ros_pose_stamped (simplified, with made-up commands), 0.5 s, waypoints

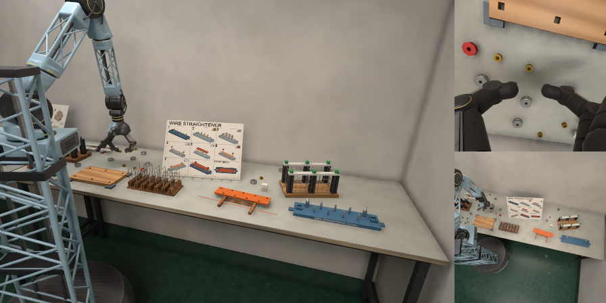R 463 -186 91, 0 0 -100, 16 99 0, 35, tips 0 -30 158, 30 125 157, 0 27 160, -30 125 157. Base. Camera -978 -725 653, 93 -3 -36, -2 -100 2
pose: {position: {x: 0.4630, y: -0.1857, z: 0.0906}, orientation: {x: 0.081, y: 0.997, z: -0.001, w: 0.000}}
gripper: {position: 0.0346}
thumb: {thumb_x: 0.0000, thumb_y: -0.0305, thumb_z: 0.1583}
index: {index_x: 0.0303, index_y: 0.1249, index_z: 0.1566}
middle: {middle_x: 0.0000, middle_y: 0.0274, middle_z: 0.1603}
ring: {ring_x: -0.0303, ring_y: 0.1249, ring_z: 0.1566}
base: {forward: 0.0000, left: 0.0000, turn_left: 0.000}

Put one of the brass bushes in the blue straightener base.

pose: {position: {x: 0.4632, y: -0.1862, z: 0.0280}, orientation: {x: 0.085, y: 0.996, z: -0.001, w: 0.004}}
gripper: {position: 0.0345}
thumb: {thumb_x: 0.0000, thumb_y: -0.0307, thumb_z: 0.1585}
middle: {middle_x: 0.0000, middle_y: 0.0267, middle_z: 0.1601}
